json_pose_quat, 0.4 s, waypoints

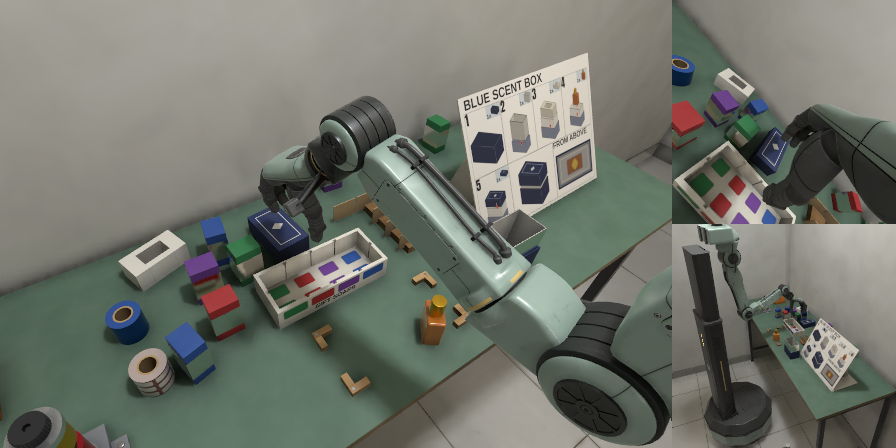R 612 -1 149, 4 -11 -99, 100 1 4, 80, tips 19 6 149, 27 106 150, 5 105 150, -16 106 145. Base. Camera 204 312 631, 51 -51 -70, -70 -72 2
{"arm": {"position": [0.612, -0.001, 0.149], "rotation": [0.055, 0.702, 0.710, -0.025], "gripper": 0.080, "thumb": [0.019, 0.006, 0.149], "index": [0.027, 0.106, 0.150], "middle": [0.005, 0.105, 0.150], "ring": [-0.016, 0.106, 0.145]}, "base": [0.000, 0.000, 0.000]}

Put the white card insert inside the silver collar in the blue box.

{"arm": {"position": [0.709, 0.104, 0.143], "rotation": [0.020, 0.678, 0.735, -0.006], "thumb": [0.020, 0.007, 0.148], "middle": [0.005, 0.106, 0.150]}}
